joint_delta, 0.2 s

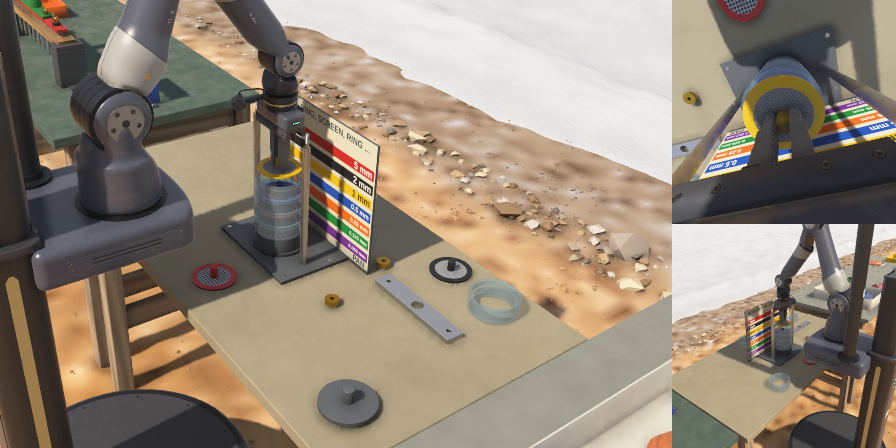R joints 0 31 112 1 36 -1, 400 1 211, 1 1 -100, -1 100 1, 15. Torso joints 580. Base. Camera -381 -1228 975, 51 67 -53, 81 -58 5

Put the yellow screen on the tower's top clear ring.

R500502498501497500493 B500500500
